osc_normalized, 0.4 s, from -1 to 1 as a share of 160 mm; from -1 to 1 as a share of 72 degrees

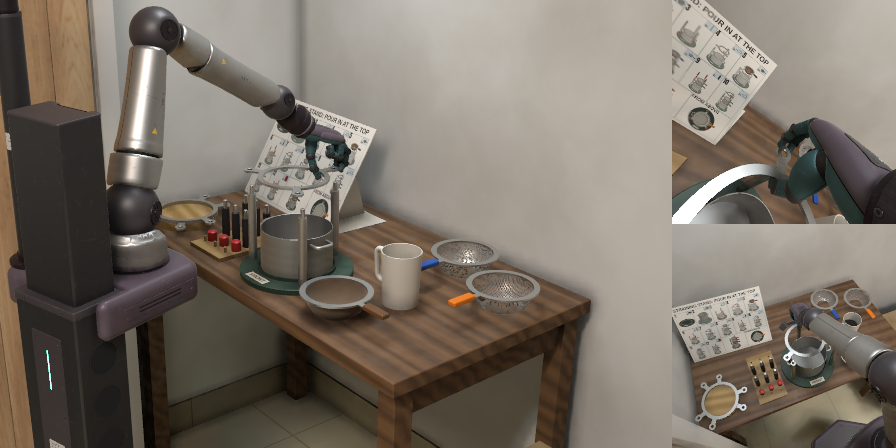R 636 -46 228, 15 -7 -99, 94 -31 16, 44, tips 15 17 124, 24 76 125, 6 76 125, -10 43 56, -22 42 51. Base. Camera -1103 -1334 937, 75 55 -36, 59 -81 1

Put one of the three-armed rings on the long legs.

[-0.034, -0.047, -0.048, 0.002, -0.001, 0.020, 0.38, 0.000, 0.000, 0.000, 0.000, 0.000, 0.000, 0.000, 0.000, 0.000, 0.000, 0.000, 0.000, 0.000, 0.000, 0.000, 0.000, 0.000, 0.000]
